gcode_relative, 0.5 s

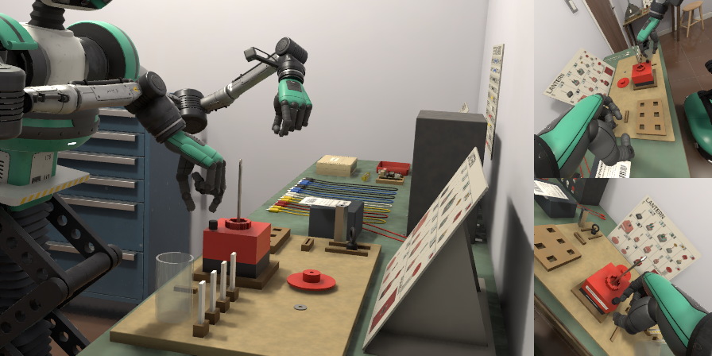R 413 -88 155, 0 0 -100, 97 25 0, 12, tips 15 28 124, 15 66 126, 6 43 74, -10 40 66, -21 39 59. L 465 283 236, -15 -8 -99, -46 89 0, 16, tips 17 -25 107, 17 -69 108, 6 -44 74, -10 -40 66, -21 -39 60. Base. Camera 800 -1215 438, -23 95 -19, 97 24 4

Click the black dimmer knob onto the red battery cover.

T1 G91 G1 X-0.4 Y0.0 Z-17.4
T2 G91 G1 X0.0 Y0.0 Z0.0 A0.0 B0.0 C0.0 S16.4
